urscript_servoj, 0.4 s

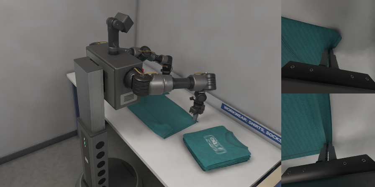R joints 90 27 -126 80 -54 6 56, 568 -283 14, 0 0 -100, 100 0 0, 5. L joints 82 -3 -136 27 -57 35 12, 677 183 15, 0 0 -100, 85 -53 0, 6. Torso joints 784. Base. Camera -577 -1069 1046, 52 66 -53, 81 -59 6
servoj([1.5742, 0.4643, -2.2073, 1.4012, -0.9463, 0.1034, 0.9733]) # right
rq_move(243) # right
servoj([1.4255, -0.0572, -2.3760, 0.4650, -0.9973, 0.6047, 0.2056]) # left
rq_move(242) # left
set_torso([0.784])
set_base([0.000, 0.000, 0.0000])

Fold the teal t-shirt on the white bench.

servoj([1.5715, 0.4755, -2.2052, 1.4232, -0.9433, 0.0871, 0.9810]) # right
rq_move(239) # right
servoj([1.4329, -0.0276, -2.3182, 0.5186, -1.0158, 0.5409, 0.1962]) # left
rq_move(238) # left
